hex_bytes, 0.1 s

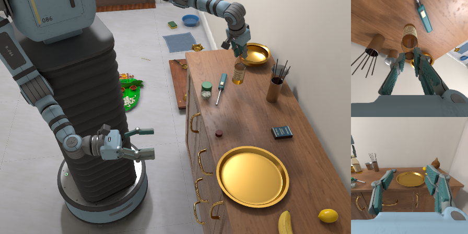R -83 799 627, 100 0 7, 7 0 -100, 76. L 274 817 1113, 28 93 25, -66 0 75, 21. Camera 1022, 0 74 68, 100 0 0

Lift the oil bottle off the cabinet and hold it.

8008008008008008005D18A874477486E806917DB3
